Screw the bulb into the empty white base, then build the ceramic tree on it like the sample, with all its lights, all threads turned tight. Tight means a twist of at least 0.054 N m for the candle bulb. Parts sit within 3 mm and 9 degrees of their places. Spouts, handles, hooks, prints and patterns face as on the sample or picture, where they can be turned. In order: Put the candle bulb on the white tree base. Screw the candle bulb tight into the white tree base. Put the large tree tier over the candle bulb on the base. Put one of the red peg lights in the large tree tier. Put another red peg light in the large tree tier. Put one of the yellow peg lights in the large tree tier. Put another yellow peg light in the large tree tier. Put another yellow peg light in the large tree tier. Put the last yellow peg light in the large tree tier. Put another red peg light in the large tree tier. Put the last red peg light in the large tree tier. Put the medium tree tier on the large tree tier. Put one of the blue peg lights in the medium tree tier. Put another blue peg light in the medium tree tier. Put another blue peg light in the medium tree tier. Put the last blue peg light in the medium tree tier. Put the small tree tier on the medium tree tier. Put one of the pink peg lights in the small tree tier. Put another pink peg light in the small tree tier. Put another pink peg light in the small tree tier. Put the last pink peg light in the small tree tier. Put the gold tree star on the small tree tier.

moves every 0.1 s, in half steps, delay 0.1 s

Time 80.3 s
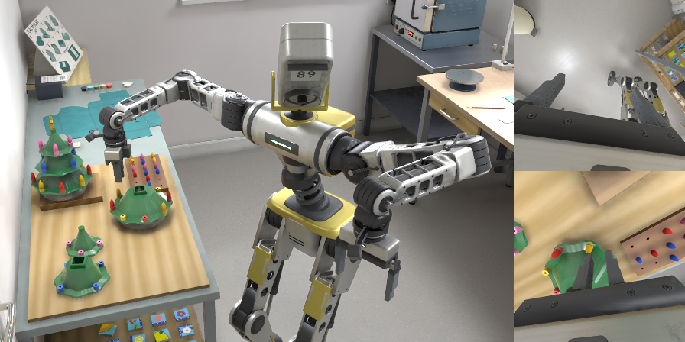C531 R392752675500600500501500600021e445694724 L558708496500600500426500567110e615657539

R527520600500486500500e572516535
R527522600500486500500e572510531
R525524600500486500500e566506525
R525524600502486498500e557506518
R525524600502486498500e553506514
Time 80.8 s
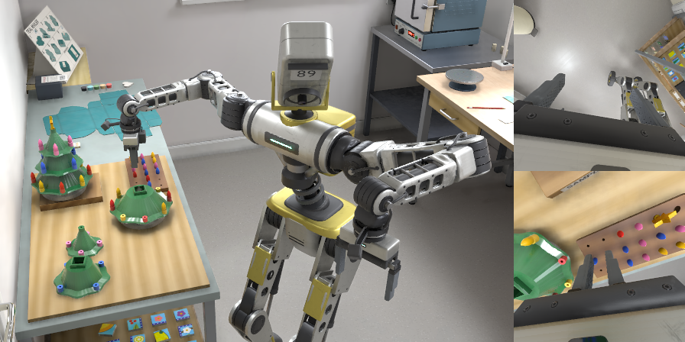C531 R400756702500600499488501599021e465698734 L558709496500600500426500567110e616656539

R527524600500484500500
R527524600500484500500
R526526594500486500500e538502507
R519528575500490500500e526512502
R514526553502492500500
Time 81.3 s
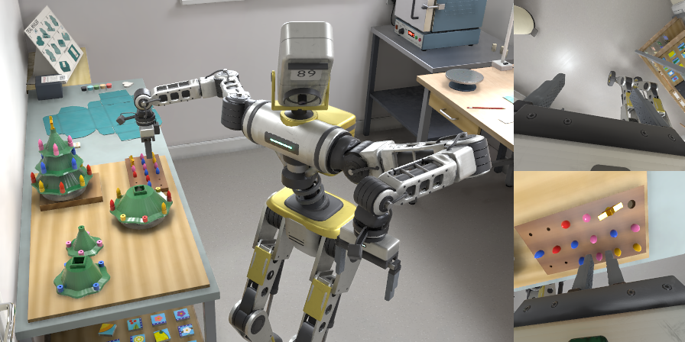C531 R407763729500600499474501597021e478698737 L558709496500600500426500567110e615657539

R506516526
R501506508
hold
hold
R500522500
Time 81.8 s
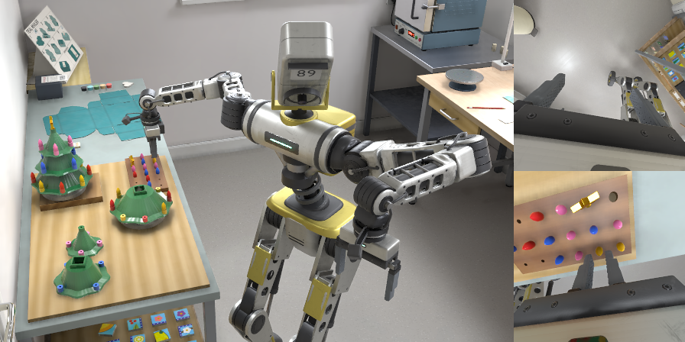C531 R408767736500600500471500596021e480700736 L558709496500600500426500567110e616656539

R500542500
R500536500
R500518498
R500508498
hold
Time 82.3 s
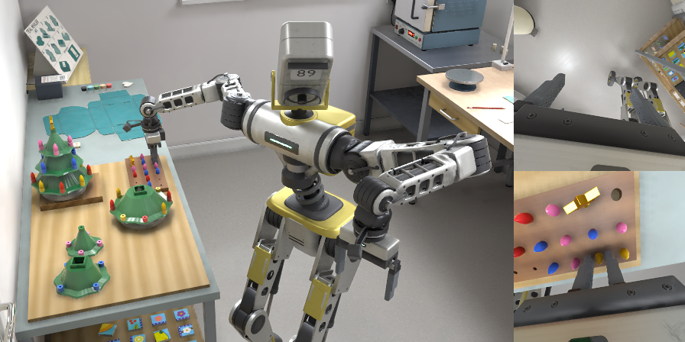C531 R409774736500600500471500596021e479701736 L558709496500600500426500567110e616656539

hold
R498498500500500500479
hold
R500500500
hold
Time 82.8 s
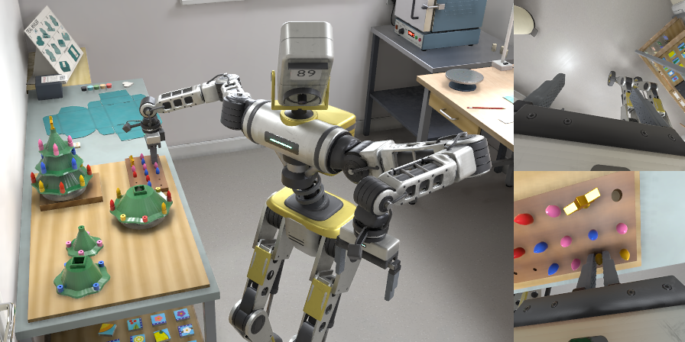C531 R408774736500600500471500596012e478701736 L558709496500600500426500567110e616656539

R500496500
R500474498
R501450488e512490503
R497440458500496500500
R493444427500492500500
R490458407500490500500
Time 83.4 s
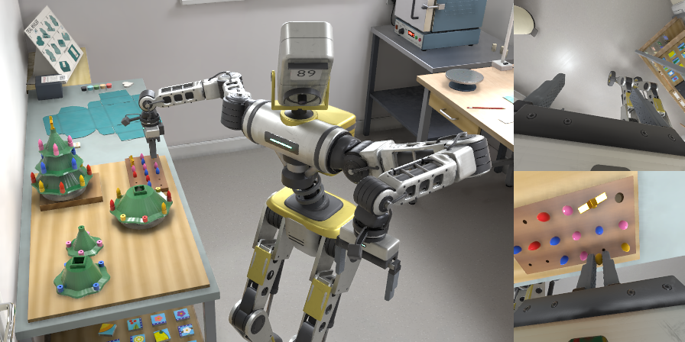C531 R408765732500600500470500595012e479699737 L558709496500600500426500567110e616656539

R491470399498490500500e470496496
R491474395498488500500e462502493
R491476395498488500500e455498491
R491476397500490500500e449496489
R489476397500490500500e441496484
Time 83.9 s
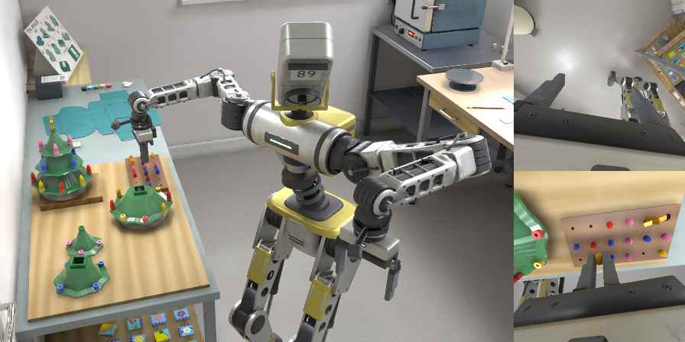C531 R406756704500600500460500592012e471697735 L558709496500600500426500567110e615657539

R489478395500488498500e433494479
R491478395498488500500e428490471
R491478397498490500500e428488467
R491476397498490500500e425490459
R489476395500490500500e421490451
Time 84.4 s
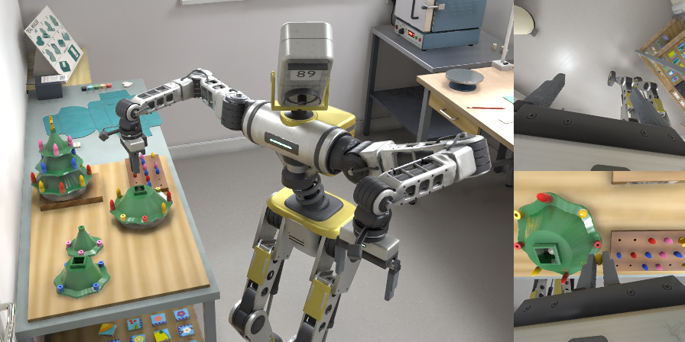C531 R403749676500600500451500587012e453694729 L558708496500600500426500567110e615656539

R489478395500488500500
R491482397500488500500
R491492399498490500500
R492524409498490500500
R493556425500492500500
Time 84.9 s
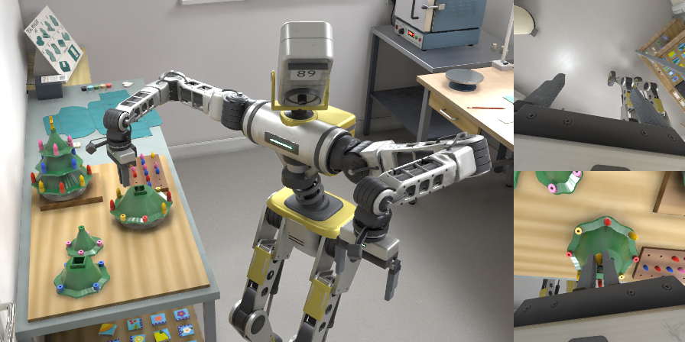C531 R401744648500600500442500582012e432690713 L558709496500600500426500567110e616656539

R495566458
R499558486
R500534498
hold
hold
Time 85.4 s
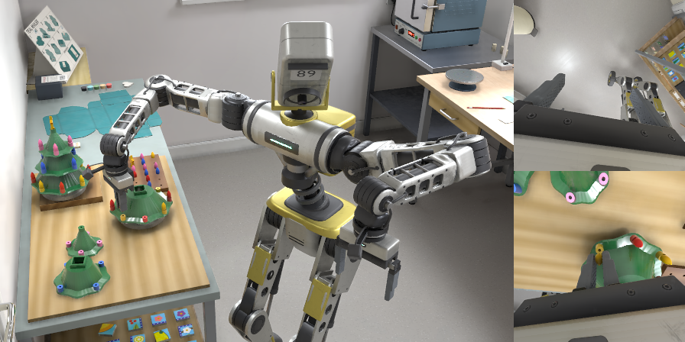C531 R400758637500600500439500579012e425689703 L558708496500600500426500567110e616656539

hold
hold
R500500500500498500500
R500504500
R500514502
R500520502
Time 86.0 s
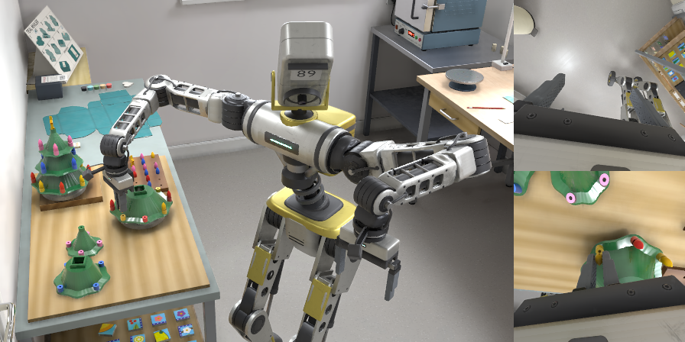C531 R400759637500600500439500579012e425690703 L558709496500600500426500567110e616656539

R500520500
R500514500
hold
hold
hold
R500504500
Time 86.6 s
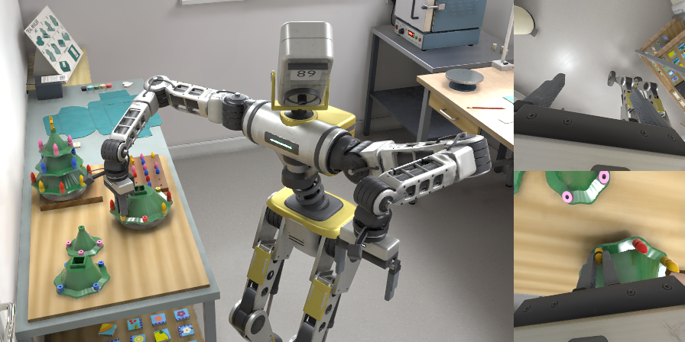C531 R400762637500600500439500579012e424690703 L558709496500600500426500567110e616656539

R500510500500500500510
R500508500500500500509
hold
hold
R500494500
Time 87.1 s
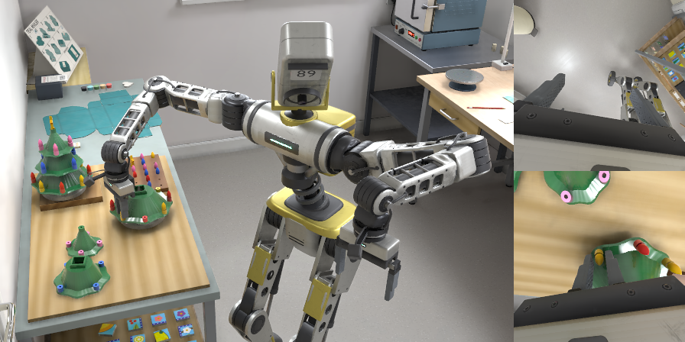C531 R400764637500600500439500579021e424690702 L558709496500600500426500567110e616656539

R500472500
R500444506
R502426528
R504426554
R504456582
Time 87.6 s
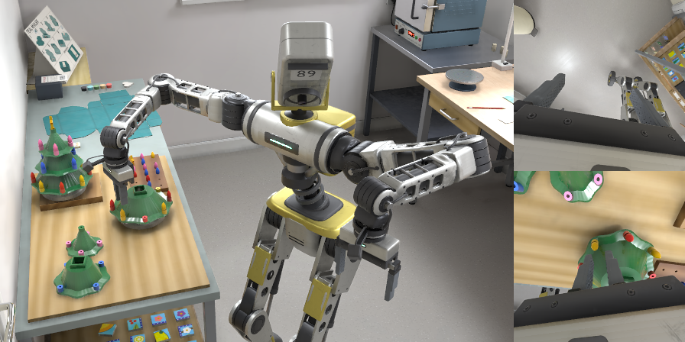C531 R400751641500600500439500579021e427689706 L558709496500600500426500567110e616656539

R505488603e568516569
R507508611e575522569
R507516609e578522561
R507520611
R507520611
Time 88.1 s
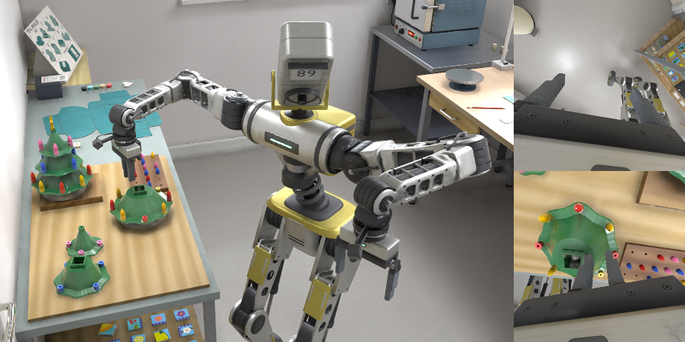C531 R402750669500600500439500579021e445694724 L558708496500600500426500567110e616656539

R505518611
R505518609e570508531
R507518609e566510525
R507518609e557504518
R505518609e549502513
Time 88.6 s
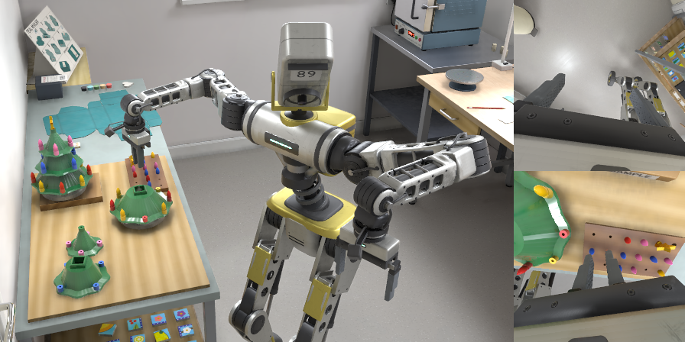C531 R403755700500600500439500579021e465696734 L558709496500600500426500567110e616657539

R505518611e541506509
R507518611
R507518609
R507522609
R505526603500498500500e510510501
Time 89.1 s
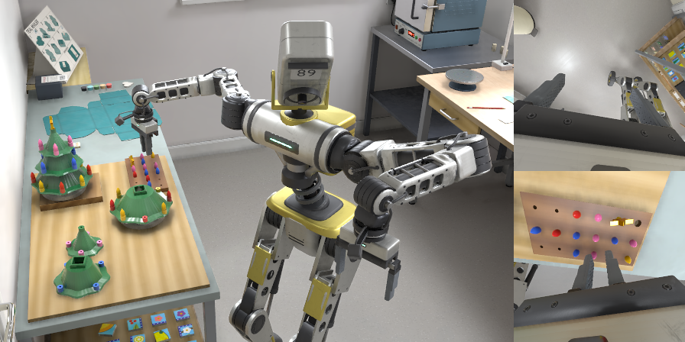C531 R405760730500600500439500579021e476696736 L558709496500600500426500567110e616656539

R505532580e504518498
R502534552
R500522526
hold
hold
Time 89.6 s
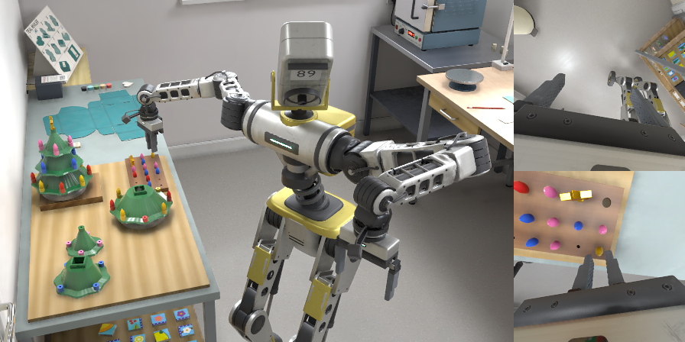C531 R406767746500600499438501578021e476699736 L558708496500600500426500567110e616656539

hold
R500522500
R500542500
R500536498
R500518500
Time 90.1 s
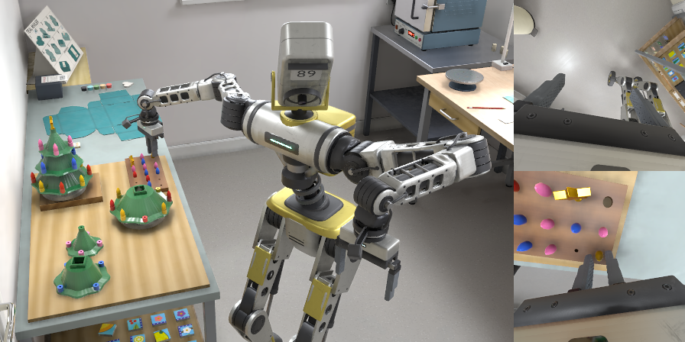C531 R406772745500600500438501578021e475701736 L558709496500600500426500567110e616656539

R500508500
hold
R500500500
R500498500500500500479
hold
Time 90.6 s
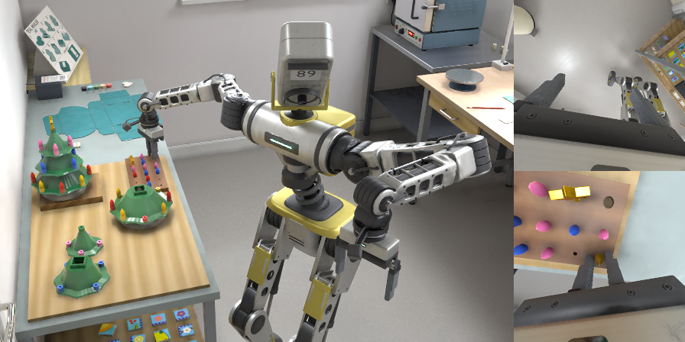C531 R405774745500600500438500578016e475701736 L558709496500600500426500567110e616656539

hold
hold
R500496500
R500476498
R503454490e516488503
R509446460
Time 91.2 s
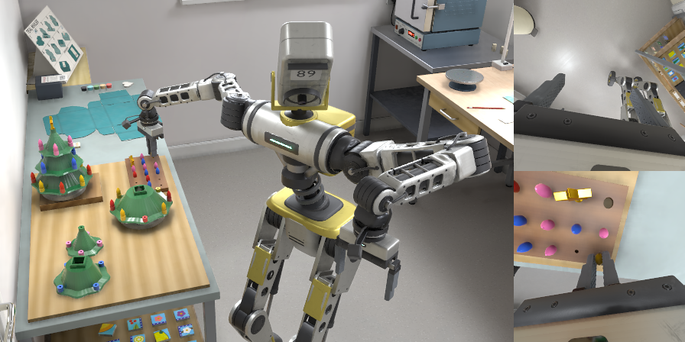C531 R406770745500600500438500578012e475700736 L558708496500600500426500567110e616656539

R515452429
R520466411
R523478403500502500500e518494503
R523486401e508504501
R521488399e498502500
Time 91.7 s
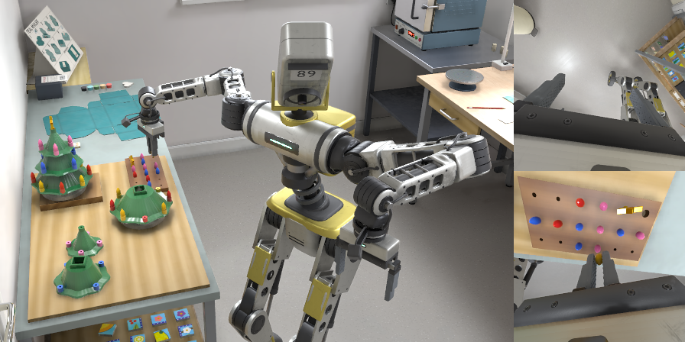C531 R411760724500600501439499579012e481696737 L558709496500600500426500567110e616657539

R521488399e490498499
R523490399e484500499
R521488399e472502496
R521488399e460500493
R523492399e453500491
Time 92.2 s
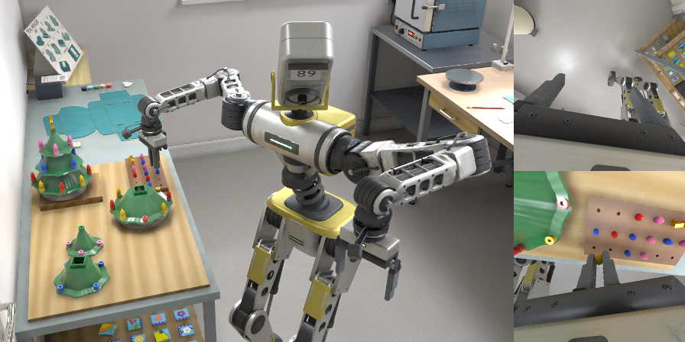C531 R416757696500600501439499579012e477697737 L558708496500600500426500567110e616656539

R522496405e449502489
R515504427498502500500
R509514451
R506512476
R502506494
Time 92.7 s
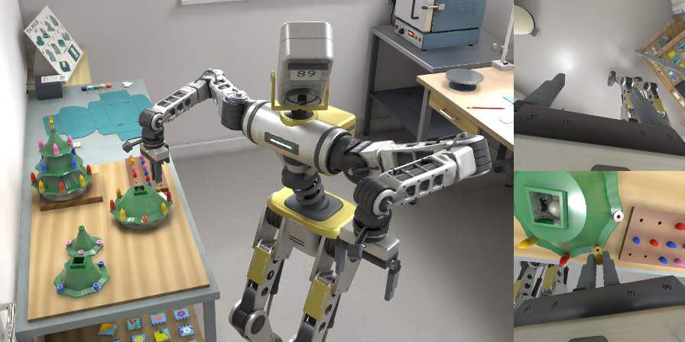C531 R421758677500600500439500579012e465696734 L558709496500600500426500567110e616656539

R500500500
hold
R500502500
R500510500
R498518500
R498520502
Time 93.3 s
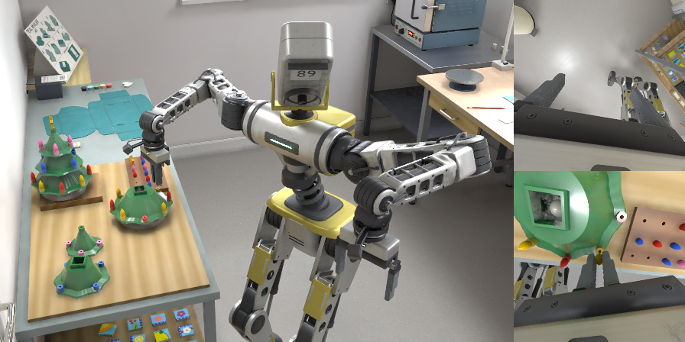C531 R421760676500600500439500579012e464696734 L558709496500600500426500567110e616656539

R498516502
R500510500
hold
hold
hold
R500504500
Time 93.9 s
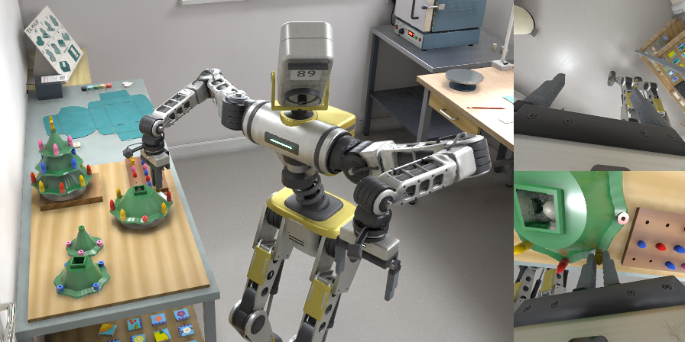C531 R421763676500600500439500579012e464696733 L558709496500600500426500567110e616656539

R500508500500500500510
R500508500500500500509
hold
hold
R500496500
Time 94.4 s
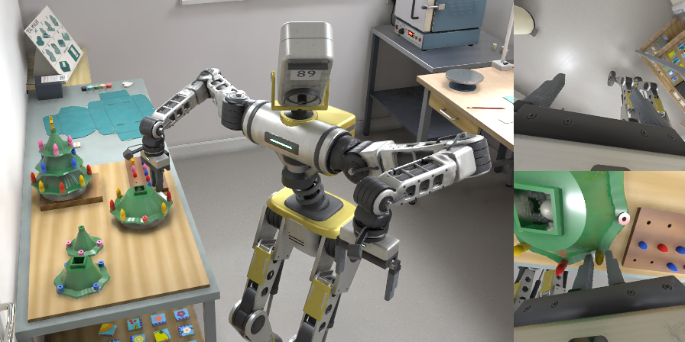C531 R421764676500600500439500579021e463696733 L558709496500600500426500567110e616656539

R500476500e508508503
R498454506500498500500
R486450529500490500500
R474460554500480500500
R465490574500474500500e528502506
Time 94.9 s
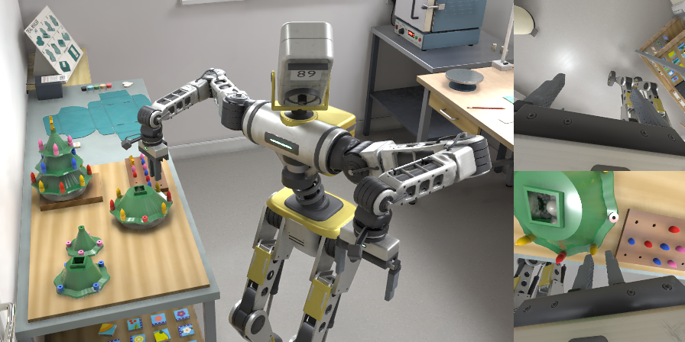C531 R419755681500600500435500576021e466696734 L558709496500600500426500567110e616656539

R460522582502470500500e524506506
R462542582502470500500e514500503
R465548574500472500500e510502503
R474546554500478500500
R484540535500486500500
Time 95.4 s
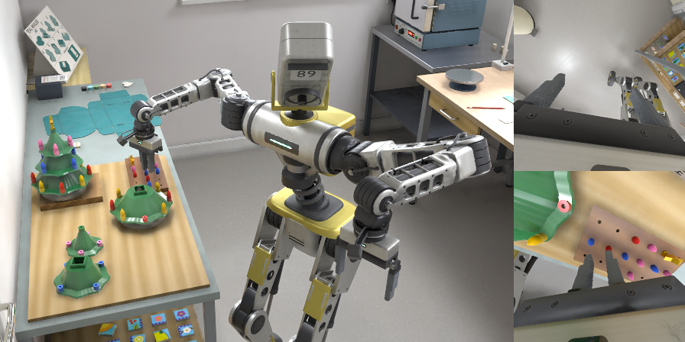C531 R409763701500600500418500557021e471697736 L558709496500600500426500567110e616657539

R491524515
hold
hold
hold
hold
R502522500
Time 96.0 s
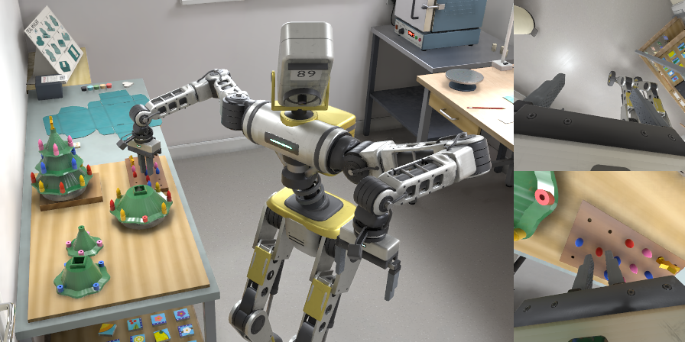C531 R407767704500600500415500553021e471697735 L558709496500600500426500567110e616656539

R502540500
R500534500e496512498
R498520500e502510500
hold
R500502500
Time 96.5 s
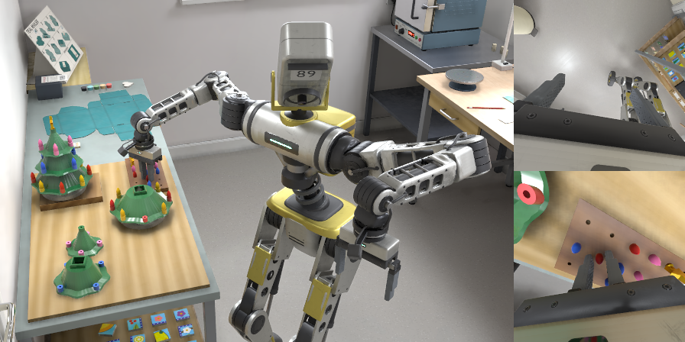C531 R407774704500600500416500553021e470699735 L558709496500600500426500567110e615657539

hold
R500500500500500500479
hold
hold
hold
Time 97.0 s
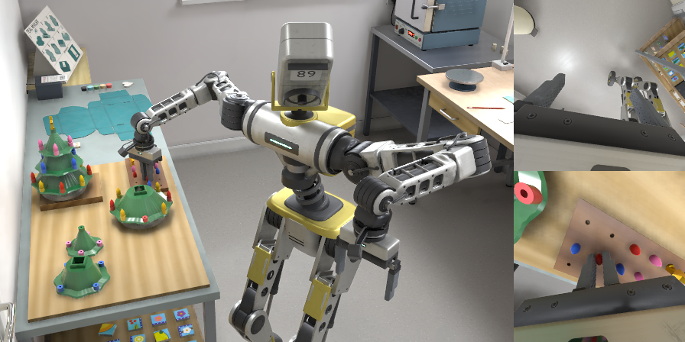C531 R407774704500600500415500553012e469698735 L558709496500600500426500567110e615657539

R500486500
R500460498
R503436486500498500500
R506420464500494500500e504490502
R508424440500490500500e486492497
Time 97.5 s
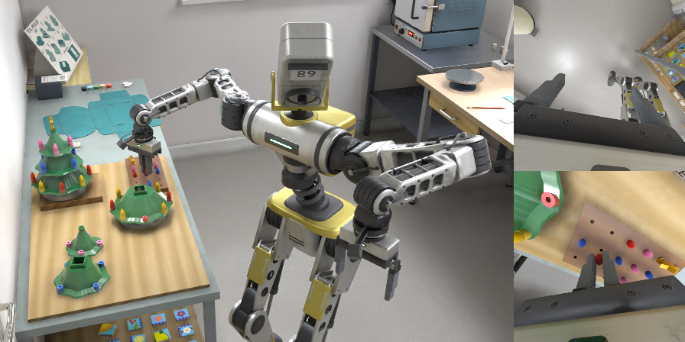C531 R408764702500600500415500552012e471696735 L558708496500600500426500567110e615657539

R510440418500486500500e466492492
R512458405500484498500e449496485
R513468399500482500500e441498480
R513472397500482500500e432494473
R515474397500482500500e426496465
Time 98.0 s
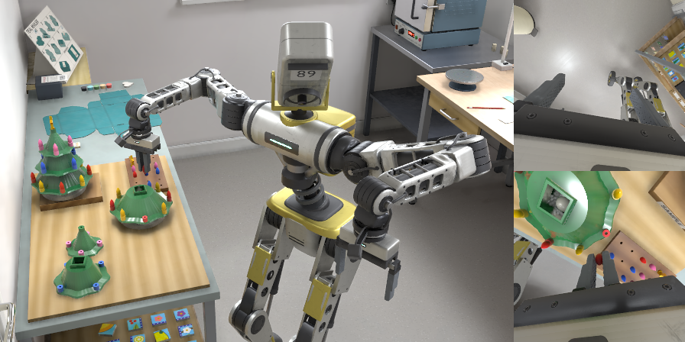C531 R411750678500600500408499540012e461695733 L558709496500600500426500567110e615656539

R513474397500484500500
R513474397498484500500
R515478397498482500500
R513484397500482500500
R512512407500484500500
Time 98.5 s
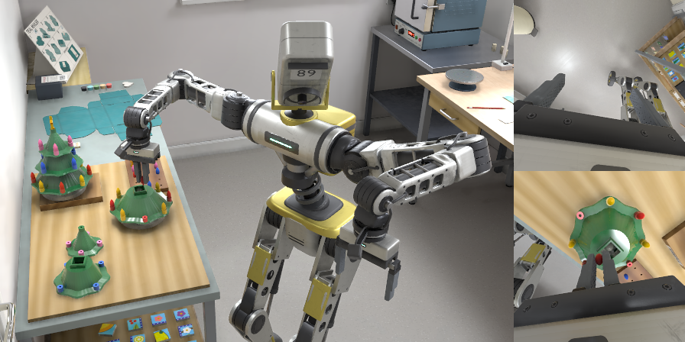C531 R415743650500600501403499524012e440691720 L558709496500600500426500567110e616656539

R509550424498488500500
R505570450498492500500
R501568478
R500548496
R500522502
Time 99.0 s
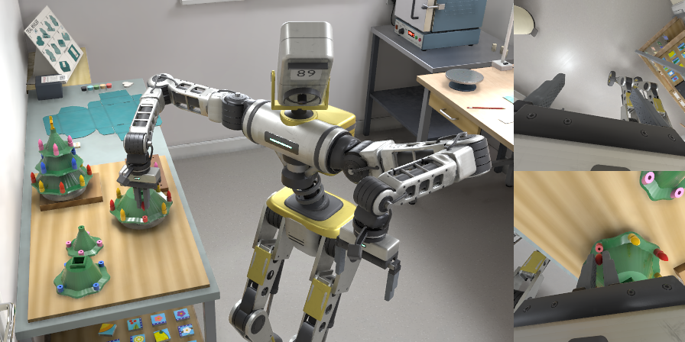C531 R417757635500600500401500516012e426689706 L558709496500600500426500567110e616656539

hold
R500500500
hold
R500504500
R500514500
R500520500
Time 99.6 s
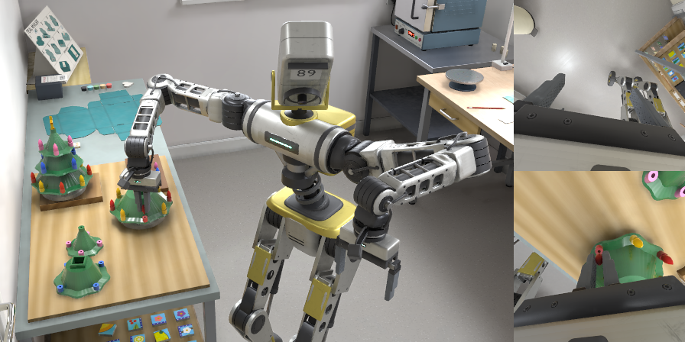C531 R417759635500600500401500516012e426690706 L558709496500600500426500567110e616656539

R500520502
R500514502
hold
hold
hold
R500504500
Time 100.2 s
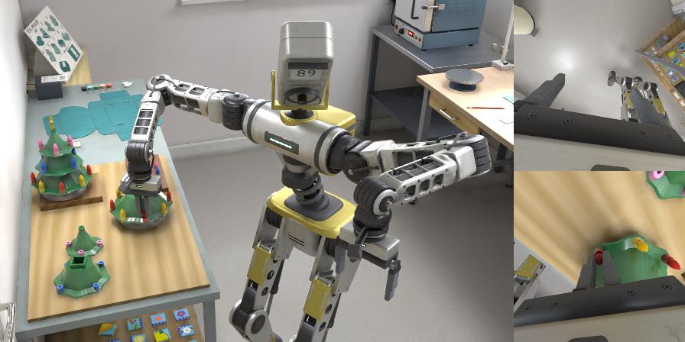C531 R417762635500600500401500516012e426690705 L558709496500600500426500567110e616656539

R500510500500498500510
R500508500500498500509
R500502500500500500500
hold
R500496500
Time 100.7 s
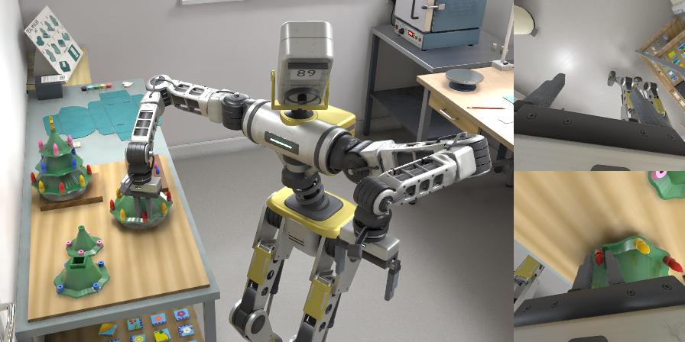C531 R417764635500600500401500515021e426690705 L558709496500600500426500567110e616656539

R500472500
R498444504
R492428526
R487426551
R479452577e556508562
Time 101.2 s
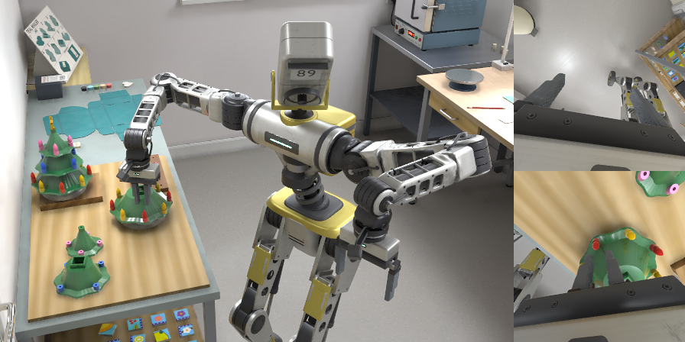C531 R416751639500600500401500515021e428689708 L558709496500600500426500567110e616656539

R473484596500502498500e568518565
R471506604
R471514604
R469518604
R469518604502502502500e560508534
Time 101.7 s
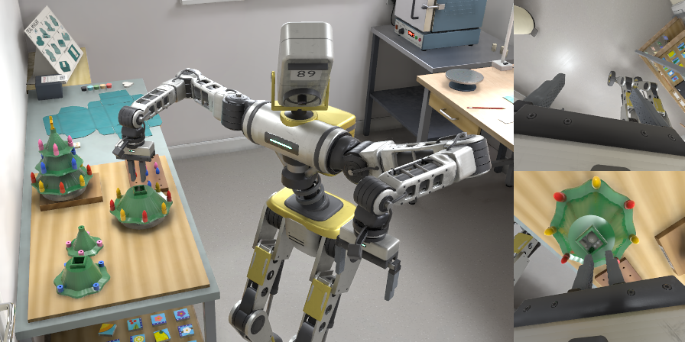C531 R408749666500600499401501516021e446692725 L558708496500600500426500567110e615657539

R471516604e554508528
R471516604e547508521
R471518604e541508517
R469522602e531504512
R471534598500502500500e520500507
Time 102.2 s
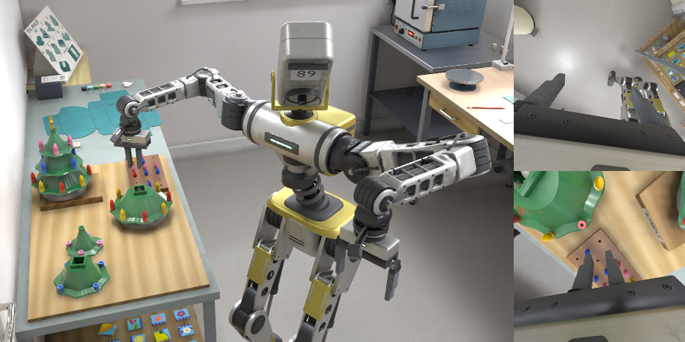C531 R400754694500600500402500517021e460695732 L558708496500600500426500567110e616656539

R476546589e508504503
R484554559e502506500
R490552529e496508498
R495532510
hold
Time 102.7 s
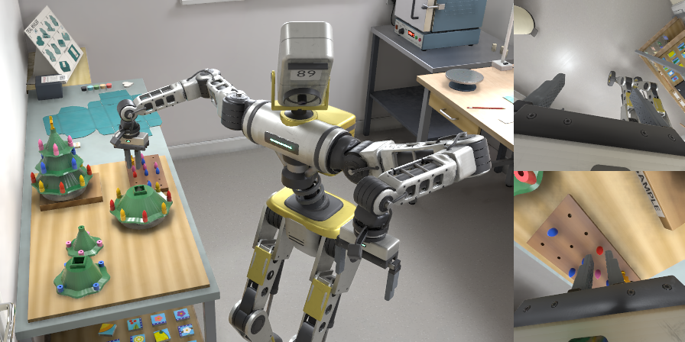C531 R395766711500600500402500518021e462696733 L558708496500600500426500567110e616656539

hold
hold
R500522500
R500540500
R500536500
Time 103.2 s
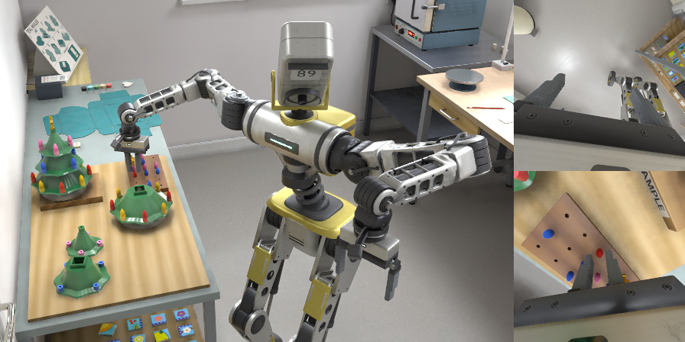C531 R395770711500600500402500518021e462696733 L558709496500600500426500567110e616656539

R500520500
hold
R500502500
R500500500500500500479
R500500500
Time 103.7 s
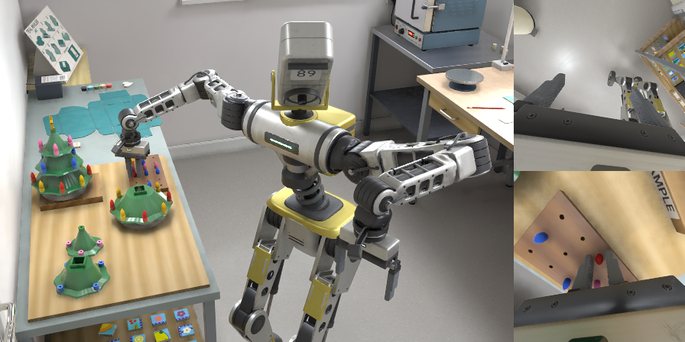C531 R395774711500600500402500518021e461696732 L558709496500600500426500567110e616656539

hold
hold
R500496500
R500478498
R503458490e512496505
R511448463e506498502
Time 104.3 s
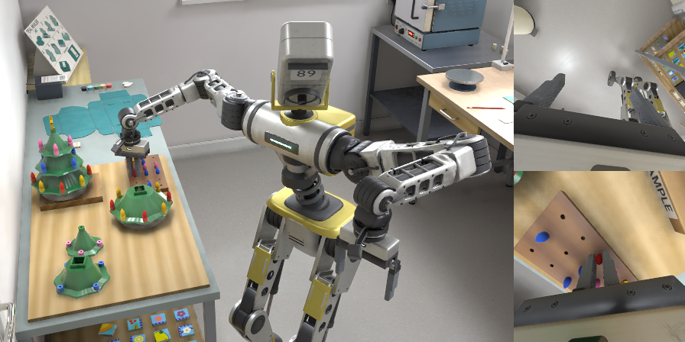C531 R395772711500600500402500518012e461696732 L558708496500600500426500567110e616656539

R516448435e498494500
R521456419502498498500e490494497
R524466413e480498493
R524474409500498500500e477500490
R522480411498498500500
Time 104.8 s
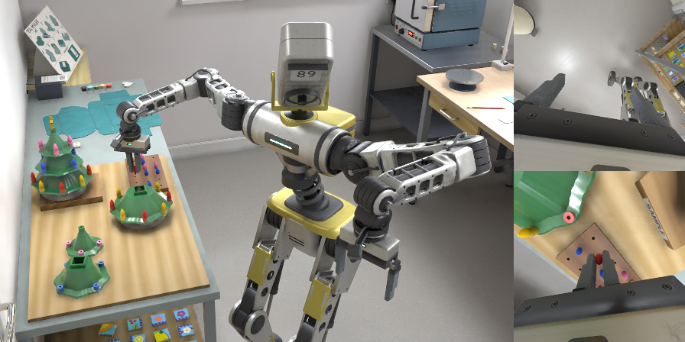C531 R400759694500600501402500517012e460695732 L558708496500600500426500567110e615656539

R519494431
R513506457
R505508480
R500504494
hold
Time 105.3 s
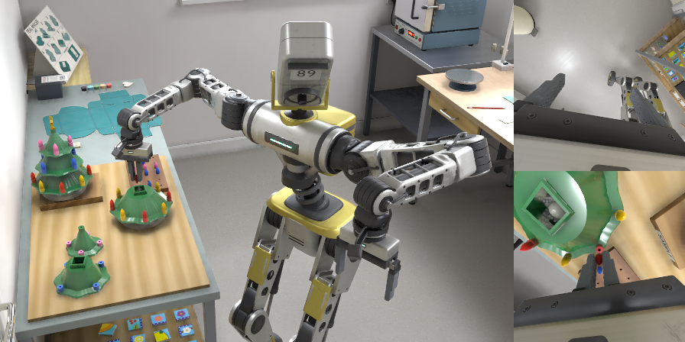C531 R404758678500600500401500516012e454694729 L558709496500600500426500567110e616656539

R500500500
R500502500
R500510500
R500518502
R500520502
R500516500
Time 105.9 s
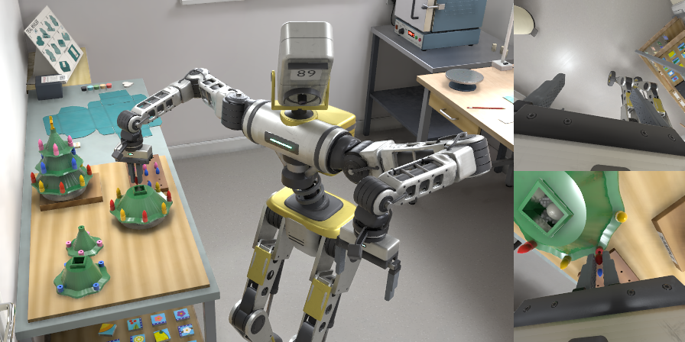C531 R404760678500600500401500516012e453694729 L558709496500600500426500567110e616656539

R500510500
hold
hold
hold
R500504500
R500508500500500500510
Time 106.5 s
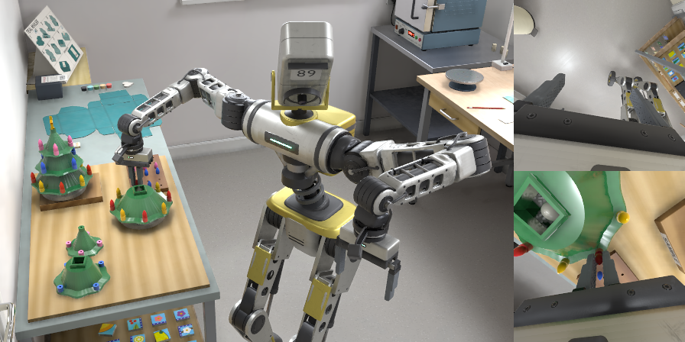C531 R404763678500600500401500516012e453694729 L558709496500600500426500567110e616656539

R500508500500500500509
hold
hold
R500494500
R500472500
